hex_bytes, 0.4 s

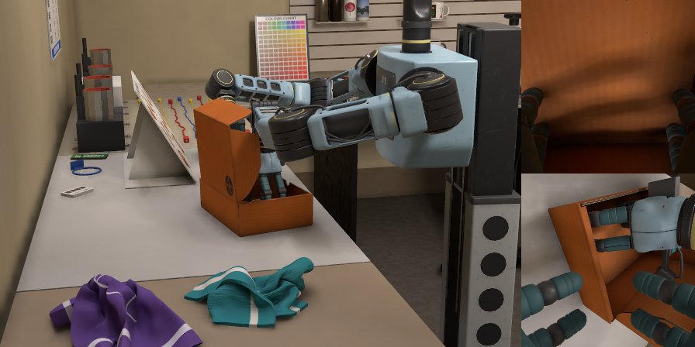R -70 456 1887, 19 69 -70, 12 -73 -68, 37, tips 19 -27 111, 19 26 111, -19 27 111, -19 -26 111. L 3 560 1798, 0 100 0, -38 0 92, 112, tips 18 66 131, 19 -66 131, -19 -66 131, -19 67 131. Base. Camera 575, 0 26 97, 100 2 0

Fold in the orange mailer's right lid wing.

89F6CC55797E7B8B28AAE8008008008008008008008008008008008008068407EA7F0806806198800800800800800800800800800800800800800800800
